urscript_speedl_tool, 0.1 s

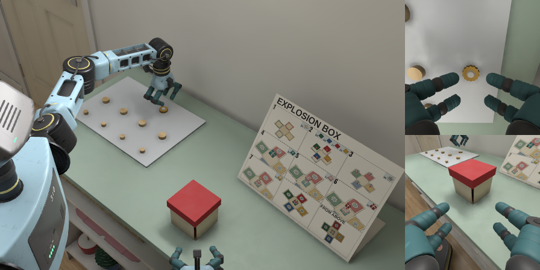R -15 1025 650, -4 42 90, 100 0 4, 68, tips 19 -42 127, 19 42 127, -19 42 127, -19 -42 127. L -141 1074 1327, 0 100 -1, 67 1 74, 33, tips 19 25 109, 19 -25 109, -19 -25 110, -19 25 109. Base. Camera 1121, 0 68 73, 100 0 0

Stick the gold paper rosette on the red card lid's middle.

speedl(in_tool([0.000, 0.000, 0.000, 0.00, 0.00, 0.00]), a=5) # right
rq_move(101) # right
set_thumb([0.000, 0.000, 0.000]) # right
set_index([0.000, 0.000, 0.000]) # right
set_middle([0.000, 0.000, 0.000]) # right
set_ring([0.000, 0.000, 0.000]) # right
speedl(in_tool([0.000, 0.000, 0.000, 0.00, 0.00, 0.00]), a=5) # left
rq_move(178) # left
set_thumb([0.000, 0.000, 0.000]) # left
set_index([0.000, 0.000, 0.000]) # left
set_middle([0.000, 0.000, 0.000]) # left
set_ring([0.000, 0.000, 0.000]) # left
set_base([0.000, 0.000, 0.00])
